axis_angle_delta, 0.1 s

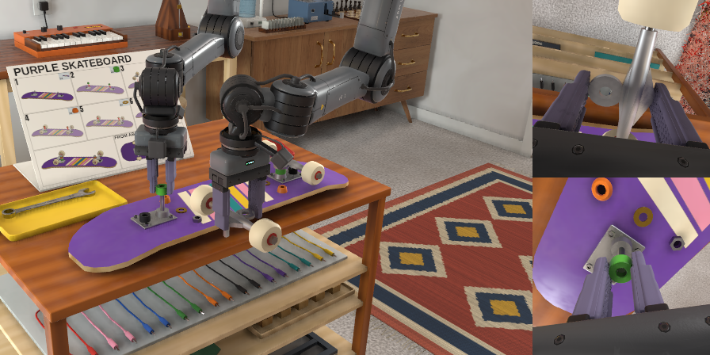R 378 -18 850, 0 0 -100, -73 69 0, 24. L 380 235 891, 0 0 -100, 100 2 0, 64. Base. Camera 1012 1023 1411, -60 -69 -40, -76 64 4

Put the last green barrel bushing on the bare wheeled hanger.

right position: 0.0 0.0 -0.6; rotation: 0.83 -0.56 0.00 0.2; gripper: 0.0
left position: 0.0 0.0 0.1; rotation: -0.28 -0.91 0.30 0.1; gripper: 5.4
base: 0.0 0.0 0.0
